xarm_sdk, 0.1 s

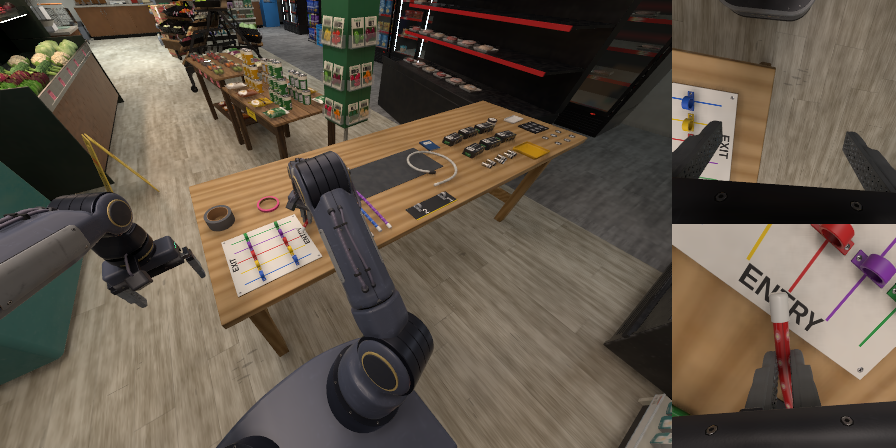R 588 -312 846, 0 0 -100, 80 60 0, 11. L 444 109 1013, 0 0 -100, 0 100 0, 110. Camera 38 -47 1478, 55 -40 -74, -59 -81 0
right.set_servo_cartesian([588.3, -312.1, 846.3, -180.0, -0.3, 126.6])
right.set_gripper_position(85)
left.set_servo_cartesian([444.4, 109.4, 1012.9, 179.9, -0.1, -180.0])
left.set_gripper_position(850)

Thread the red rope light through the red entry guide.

right.set_servo_cartesian([581.1, -292.8, 841.4, -179.9, -0.3, 111.6])
right.set_gripper_position(0)
left.set_servo_cartesian([444.4, 109.3, 1012.7, 179.9, -0.1, -180.0])
